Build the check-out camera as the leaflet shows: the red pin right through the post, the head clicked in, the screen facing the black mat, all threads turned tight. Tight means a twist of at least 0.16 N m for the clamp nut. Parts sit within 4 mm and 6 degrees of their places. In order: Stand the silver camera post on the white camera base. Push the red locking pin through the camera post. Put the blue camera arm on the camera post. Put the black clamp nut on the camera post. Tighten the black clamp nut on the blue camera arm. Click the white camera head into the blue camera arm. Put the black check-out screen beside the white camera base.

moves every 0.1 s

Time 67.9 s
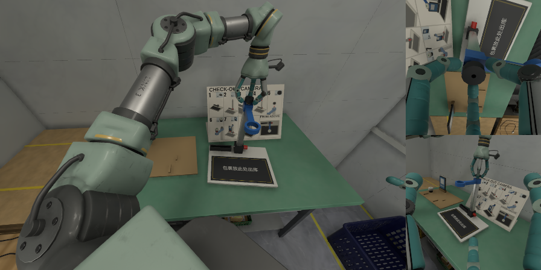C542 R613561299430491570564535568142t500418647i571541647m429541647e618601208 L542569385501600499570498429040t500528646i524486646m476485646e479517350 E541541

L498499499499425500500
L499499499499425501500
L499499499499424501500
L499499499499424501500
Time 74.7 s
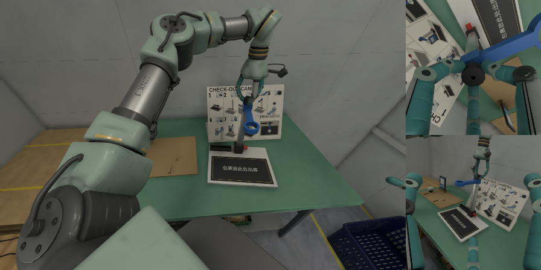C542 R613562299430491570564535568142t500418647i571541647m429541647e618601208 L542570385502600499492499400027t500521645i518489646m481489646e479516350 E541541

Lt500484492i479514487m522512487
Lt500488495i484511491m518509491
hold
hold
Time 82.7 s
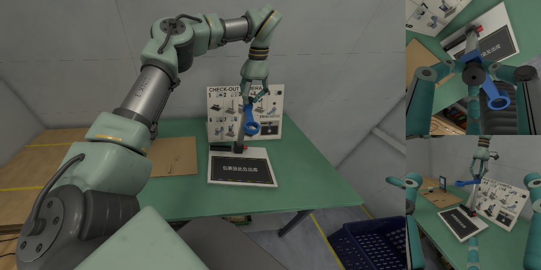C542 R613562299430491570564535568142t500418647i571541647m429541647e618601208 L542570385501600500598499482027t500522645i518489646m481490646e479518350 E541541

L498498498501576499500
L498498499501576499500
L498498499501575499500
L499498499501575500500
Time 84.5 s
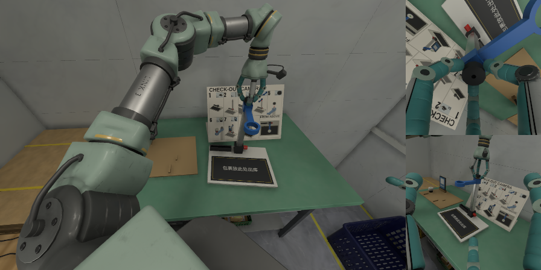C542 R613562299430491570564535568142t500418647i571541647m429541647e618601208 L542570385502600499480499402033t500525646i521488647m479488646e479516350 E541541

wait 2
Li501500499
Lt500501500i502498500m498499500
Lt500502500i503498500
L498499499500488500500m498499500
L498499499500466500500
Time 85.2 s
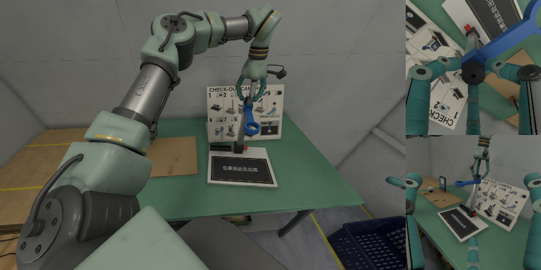C541 R613562299430491570564535568142t500418647i571541647m429541647e618601208 L542570385502600499485499401039t500528646i524486647m476486646e479516350 E541541

L498499499499445501500m499499500
L499499499499431501500
L499499499499426501500
L499499498499425501500
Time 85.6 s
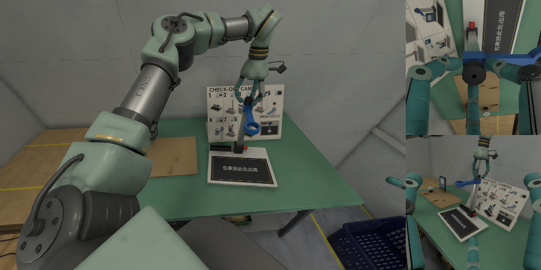C541 R613562299430491570564535568142t500418647i571541647m429541647e618601208 L542570385501600499553498415040t500528646i525486647m476486646e480517350 E541541

L499499499499425500500
L498499499499425500500
L498499499499425500500
L498499499499424501500
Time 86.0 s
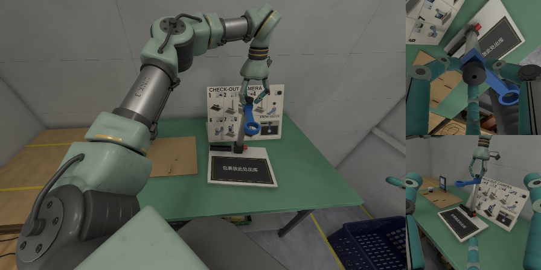C541 R613562299430491570564535568142t500418647i571541647m429541647e618601208 L542570385502600499598498480040t500528646i525486647m476486646e479517350 E541541

L499499499499424501500
L499499499499424501500
L499499498499425501500
L498499498499425501500e504508502
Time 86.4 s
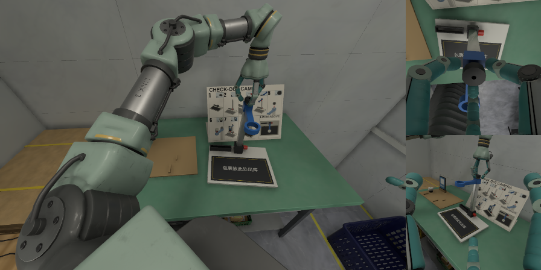C541 R613562299430491570564535568142t500418647i571541647m429541647e618601208 L542570385501600499581499558040t500528646i525486647m476486646e479518351 E541541

L498499499499425501500
L498499499499424501500
L499498499499424500500
L499499499499424500500
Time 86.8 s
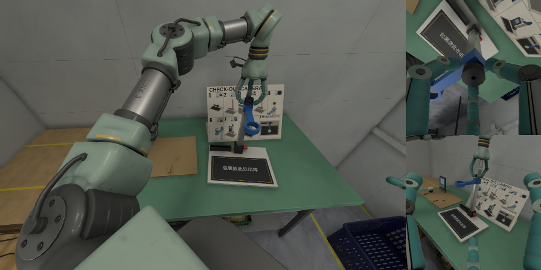C542 R613562299430491570564535568142t500418647i571541647m429541647e618601208 L542570385502600499513501599040t500528646i525486647m476486646e479520351 E541541

L499499498499425501500
L499499499499425501500
L499499499499425501500
L499499499499424500500
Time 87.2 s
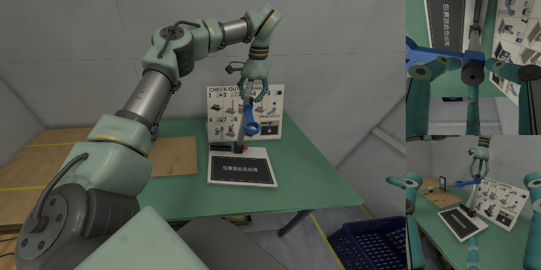C541 R613562299430491570564535568142t500418647i571541647m429541647e618601208 L542570385501600499437501577040t500528646i525486647m476486646e479521352 E541541

L498499499499424500500
L498499498499424500500
L498499499499425501500
L499499499498425501500
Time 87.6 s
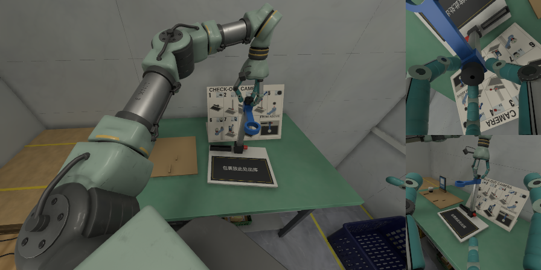C542 R613562299430491570564535568142t500418647i571541647m429541647e618601208 L542570385501600499400501506040t500528646i525486647m476486646e479523353 E541541

L499499499498425501500
L499499499499424500500
L498499499499436500500
L498499499500458500500
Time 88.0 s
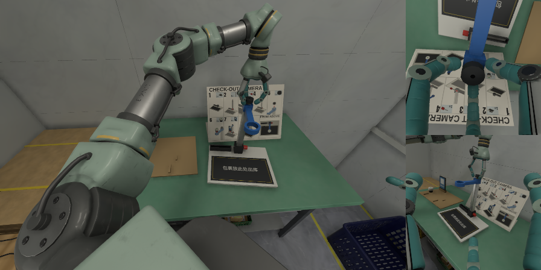C542 R613562299430491570564535568142t500418647i571541647m429541647e618601208 L542570385501600499420501440040t500528646i525486647m476486646e479524353 E541541

hold
hold
hold
hold
Lt500497500i496502500m503502500
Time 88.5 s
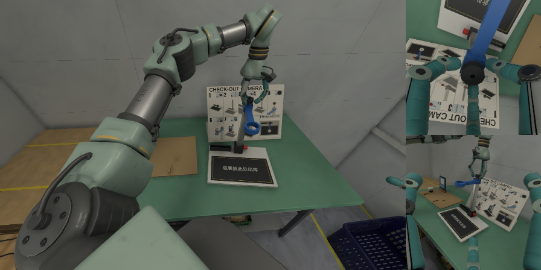C541 R613562299430491570564535568142t500418647i571541647m429541647e618601208 L542570385501600499431500427040t500528646i525486647m476486646e479525353 E541541

hold
Lt500496500i496502500m503502500
Lt500496501i496502500m503502501
Li496503500m503502501
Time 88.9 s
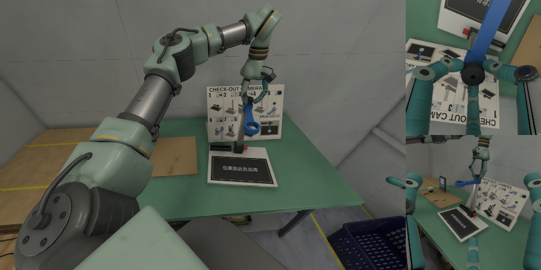C542 R613562299430491570564535568142t500418647i571541647m429541647e618601208 L542570385501600499431500427032t500523647i521488647m479488647e479525353 E541541

Li500501500m504503500
Lt500496499i495503498m505503498
Lt500488494i485509492m515508492
Lt500483492i479512488m519511489
Li480512489
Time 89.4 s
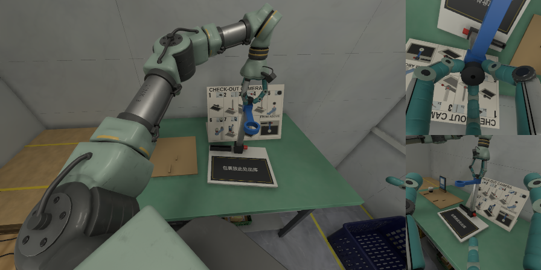C542 R613562299430491570564535568142t500418647i571541647m429541647e618601208 L542570385501600499431500427028t500522646i519489646m481489646e479525353 E541541

L499498498500504500500t500485493
L499498498500523500500
L499498498501545499500
L499498499501563499500
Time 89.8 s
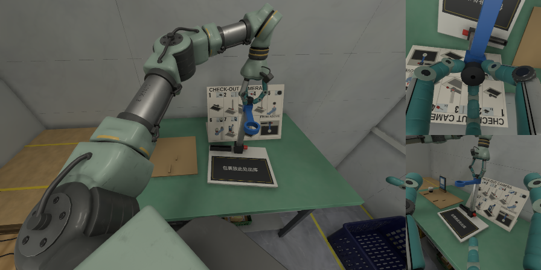C542 R613562299430491570564535568142t500418647i571541647m429541647e618601208 L542570385501600499419500441027t500521646i519489646m481489646e479524353 E541541

L499498499501572499500
L498498499501575499500
L499498498501576499500i480512489m520511489
L498498498501576499500t500482492i478514487m522512487
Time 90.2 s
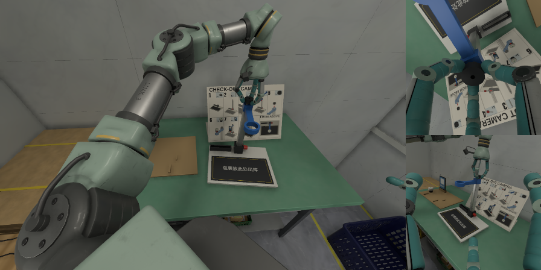C542 R613562299430491570564535568142t500418647i571541647m429541647e618601208 L542570385502600499401502515027t500521646i519489646m481489646e479522352 E541541

L498498499501575499500t500480490i475515485m524514485
L499498499501575499500i474516484m525514484
L499498499501575499500
L499498498502576499500t500480490m526514484
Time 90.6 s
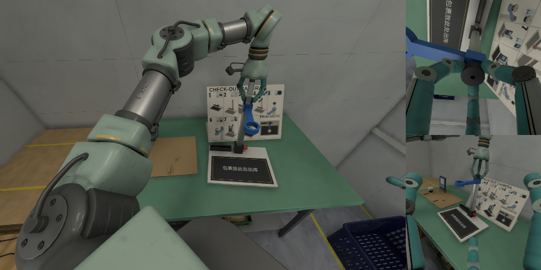C542 R613562299430491570564535568142t500418647i571541647m429541647e618601208 L542570385501600499443502582027t500521646i519489646m481489646e479521352 E541541

L499498498502576499500
L499498498502576499500
L498498498501576499500
L499498498501576499500
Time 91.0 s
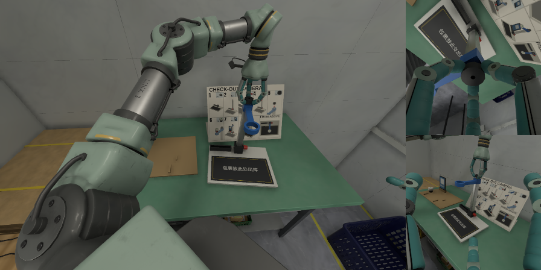C542 R613562299430491570564535568142t500418647i571541647m429541647e618601208 L542570385501600499522500598027t500521646i519489646m481489646e479519351 E541541

L499498499501576499500
L499498499501576499500
L499498499501576499500
L498498498501576499500
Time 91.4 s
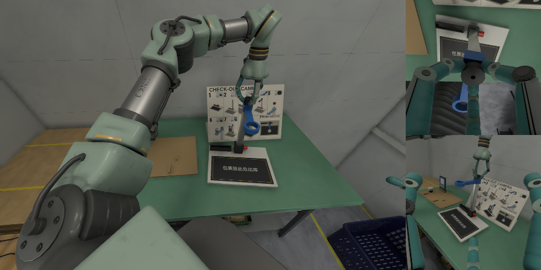C542 R613562299430491570564535568142t500418647i571541647m429541647e618601208 L542570385501600499586499551027t500521646i519489646m481489646e479518351 E541541

L498498498501576499500
L498498498501575499500
L498498499501575499500
L499498499501575499500
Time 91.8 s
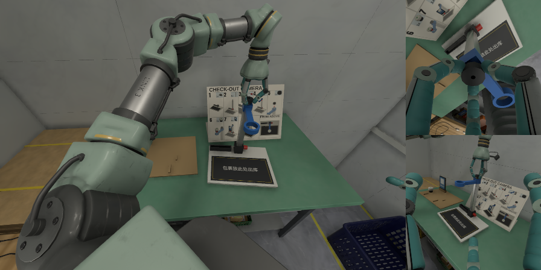C542 R613562299430491570564535568142t500418647i571541647m429541647e618601208 L542570385501600499596498472027t500521646i519489646m481489646e479517350 E541541

L499498499501576499500
L499498499501576499500
L499498498501576499500
L498498498501576499500
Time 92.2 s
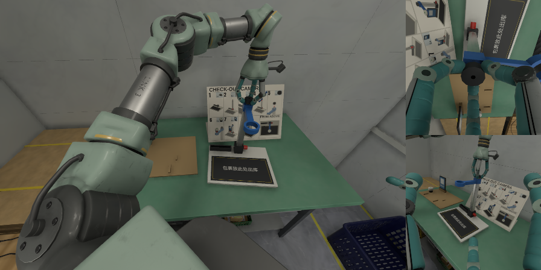C542 R613562299430491570564535568142t500418647i571541647m429541647e618601208 L542570385502600499545499411027t500521646i519489646m481489646e479517350 E541541

L498498498501572499500
L498498498501553500500
L499498499500531500500
Lt500485494i482513490m519510490
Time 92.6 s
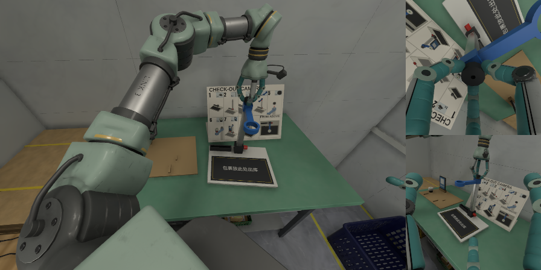C542 R613562299430491570564535568142t500418647i571541647m429541647e618601208 L542570385501600499482500402027t500521646i519489646m481489646e479516350 E541541

Lt500486493i482512490
hold
Lt500485493m518510490
Lt500492497i491506496m510505496
L498498498t500500501i499500500m501500500
Lt500501500i501499500m499499500
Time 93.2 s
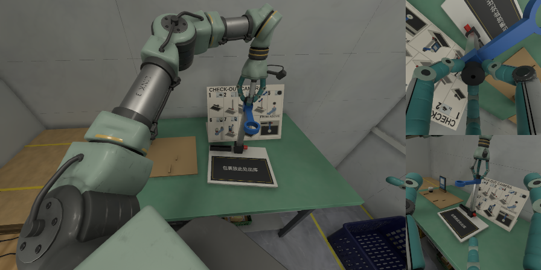C542 R613562299430491570564535568142t500418647i571541647m429541647e618601208 L542570385501600499479499402029t500522647i520489647m481489647e480516350 E541541

Lt500502500i502499500m498499500
Lt500503499i503499499m497498499
Lt500505500i504498500m496498500
Lt500504500
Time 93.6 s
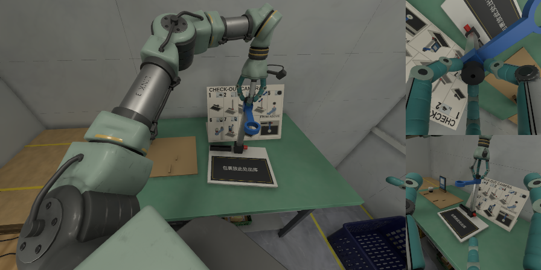C541 R613562299430491570564535568142t500418647i571541647m429541647e618601208 L542570385501600499479499402036t500526647i523487646m478487646e480516350 E541541

Li502499500
L499500499500488500500
L499500499500466500500
L499499499500445500500
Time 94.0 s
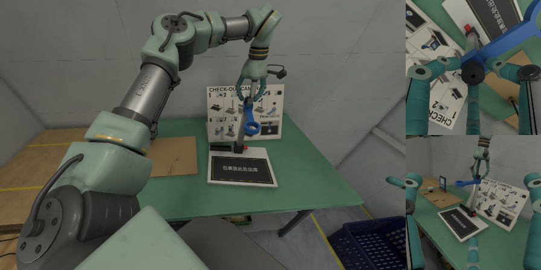C541 R613562299430491570564535568142t500418647i571541647m429541647e618601208 L542570385501600499489499401040t500528647i525486646m476486647e480516350 E541541

L498499499499431500500
L498498499499427501500
L498499499499425501500
L499499499499425501500
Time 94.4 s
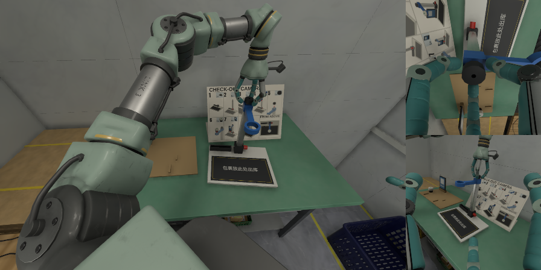C541 R613562299430491570564535568142t500418647i571541647m429541647e618601208 L542570385501600499560498420040t500528647i525486646m476486647e479517350 E541541

L499499499499424501500
L499499499499424500500
L498499499499424500500
L498499498499425500500
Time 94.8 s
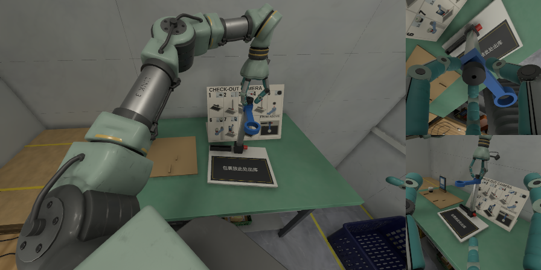C541 R613562299430491570564535568142t500418647i571541647m429541647e618601208 L542570385502600499599498490040t500528647i525486646m476486647e479517350 E541541

L498499498499425501500
L499499499499425501500
L499499499499425501500
L499499499499424501500
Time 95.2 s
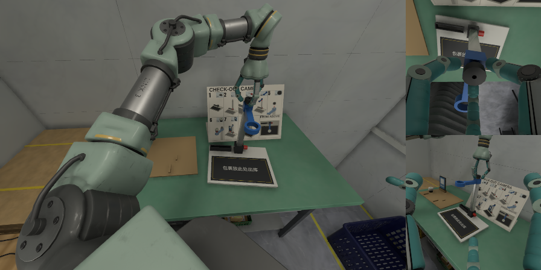C541 R613562299430491570564535568142t500418647i571541647m429541647e618601208 L542570385501600499576499565040t500528647i525486646m476486647e479518351 E541541

L499499499499424501500e504509502
L498499499499424501500
L498499499499425500500
L498499499499425500500
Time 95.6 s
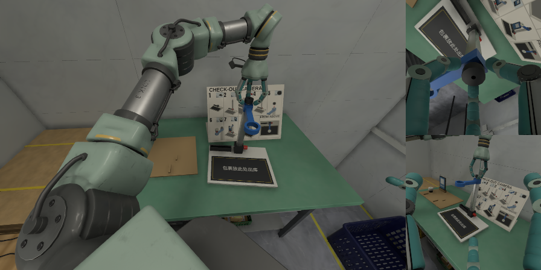C541 R613562299430491570564535568142t500418647i571541647m429541647e618601208 L542570385501600499504501600040t500528647i525486646m476486647e479520352 E541541

L499499498499425500500
L499499498499425501500
L499499499499425501500
L499499499499437501500
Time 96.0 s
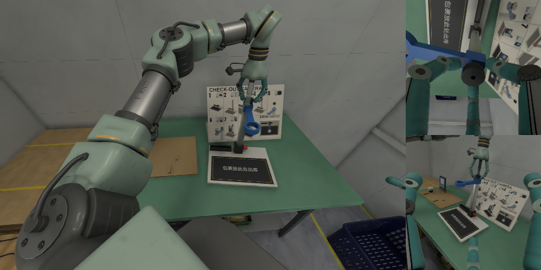C542 R613562299430491570564535568142t500418647i571541647m429541647e618601208 L542570385502600499438501578040t500528647i525486646m476486647e479522352 E541541

L499499499499458500500
hold
hold
hold
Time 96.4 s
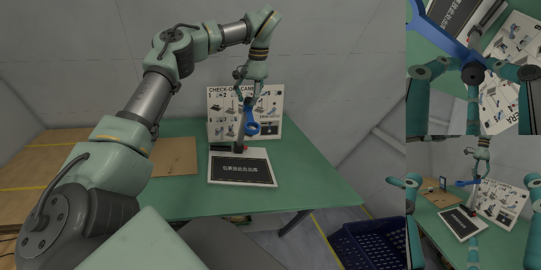C542 R613562299430491570564535568142t500418647i571541647m429541647e618601208 L542570385501600499409502542040t500528647i525486646m476486647e479522353 E541541

hold
Lt500496500i497502500m504502500
Lt500495500i496502500m504503500
Lt500495500m504503500
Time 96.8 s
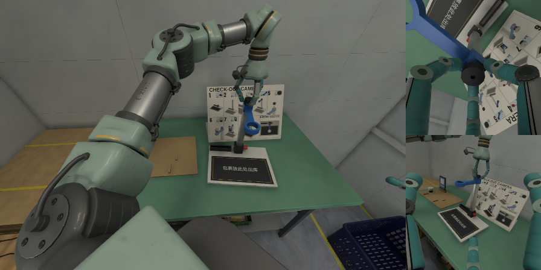C541 R613562299430491570564535568142t500418647i571541647m429541647e618601208 L542570385502600499409502542035t500525647i523487646m478487647e479522353 E541541

Lt500495500i496502500m505503500
Lt500495500i496502500m500499500
Lt500496498i495503498m506503497
Lt500488494i484509492m517510491
Lt500486493i481512489m520512489
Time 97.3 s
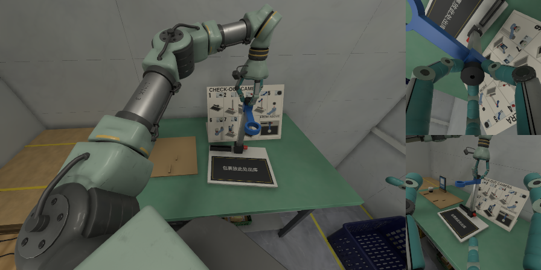C541 R613562299430491570564535568142t500418647i571541647m429541647e618601208 L542570385502600499409502542028t500521646i520488646m481489646e479522353 E541541

L498498499500503500500i482511490
L498498499500521500500
L498498498501542500500
L499498498501559499500m518510491
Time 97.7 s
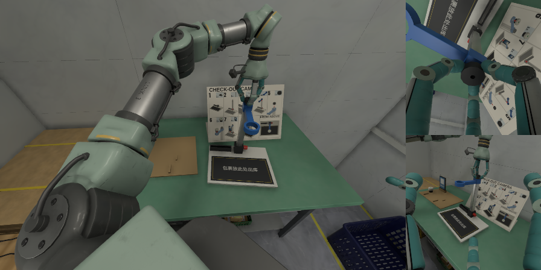C542 R613562299430491570564535568142t500418647i571541647m429541647e618601208 L542570385501600499422502563027t500521646i519488646m481490646e479522352 E541541

L499498498501567499500
L499498498501569499500
L499498499501570499500
L499498499501571499500
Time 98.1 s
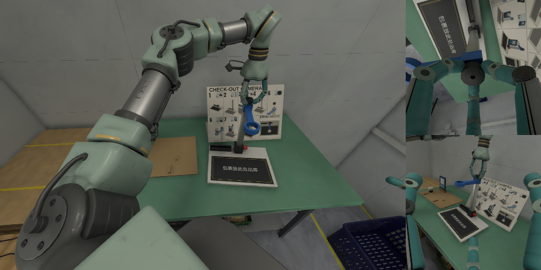C542 R613562299430491570564535568142t500418647i571541647m429541647e618601208 L542571385501600499485501599027t500521646i519488646m481490646e479521352 E541541

L499498499501571499500t500485493i483512490m520510489
L498498499501571499500t500483491i480513488m523511487
L498498498501571499500t500481490i478515486m525512485
L498498498501571499500t500487494i484511491m519509490
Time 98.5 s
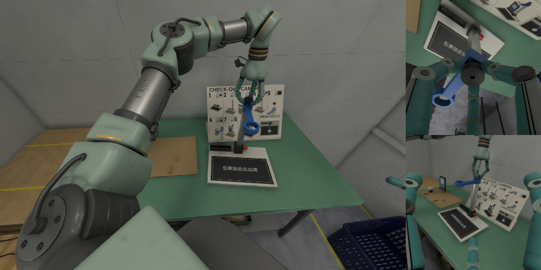C542 R613562299430491570564535568142t500418647i571541647m429541647e618601208 L542571385501600499558500581027t500521646i519488645m481490646e479519351 E541541

L499498498501567499500i484512491
L499498499501549499500
L499498499501529499500t500486493i484513490m521508489
Lt500483492i483516489m525508487
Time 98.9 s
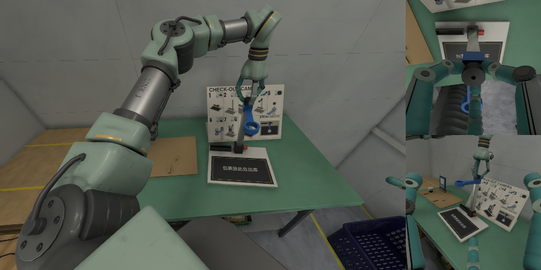C542 R613562299430491570564535568142t500418647i571541647m429541647e618601208 L542571385501600499591499542027t500521646i517487645m479492646e479519351 E541541

Lt500481491i481518487m528508485
L499498498500501500500t500480490i481518486m529509484
Li481519486
Lm529508484
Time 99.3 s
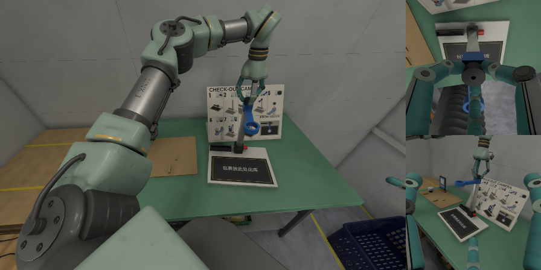C542 R613562299430491570564535568142t500418647i571541647m429541647e618601208 L542571385501600499591499541027t500521646i517488645m480492646e479519351 E541541

hold
L498498498500512500500
L498498498501532500500
L498498498501540499500i482520487m530507484
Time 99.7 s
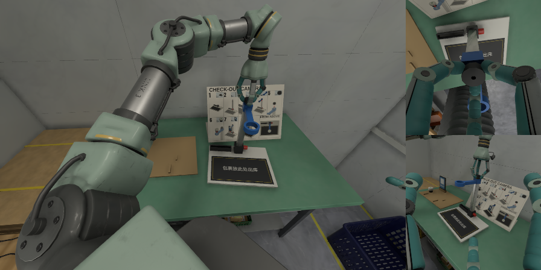C542 R613562299430491570564535568142t500418647i571541647m429541647e618601208 L542571385501600499597499526027t500521646i517488645m480492646e479518351 E541541

L499498498501532499500
hold
L498498498500507500500i483523486m531504484
hold
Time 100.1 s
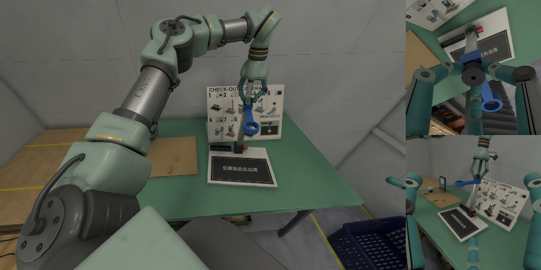C542 R613562299430491570564535568142t500418647i571541647m429541647e618601208 L542571385502600499600498506027t500521646i516486645m479494646e479518351 E541541

Lt499480490i485525486m532503484
hold
Lt499485493i486518490m525505488
Lt500495498i496506498m509501497
Lt500501500i501500500m499500500
Lt500502500i502499500m499498500
Lt500503500i503499500m498497500
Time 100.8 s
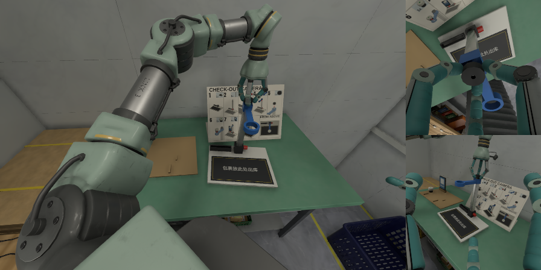C542 R613562299430491570564535568142t500418647i571541647m429541647e618601208 L542570385501600499600499505031t500524646i517484646m477494646e479518351 E541541

Lt500503500i504499500m497497500
Lt500512500i513496500m490491500
Lt500514500i515496501m489490500
Lm491491500
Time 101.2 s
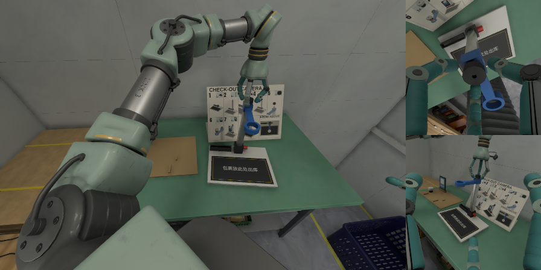C541 R613562299430491570564535568142t500418647i571541647m429541647e618601208 L542570385501600499600499504051t500534646i527481646m470486646e479518351 E541541

Lm495494500
Lt500502500i503500500
hold
L499498499
L499495499
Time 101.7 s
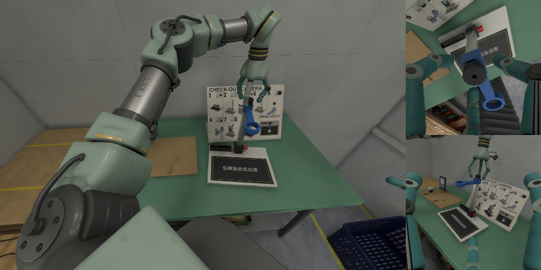C541 R613562299430491570564535568142t500418647i571541647m429541647e618601208 L542570385501600499600499504063t500540646i534480646m465480646e479518351 E541541

L498490499
L494483501502501500500
L488477504504502499500
L478474511509503499500
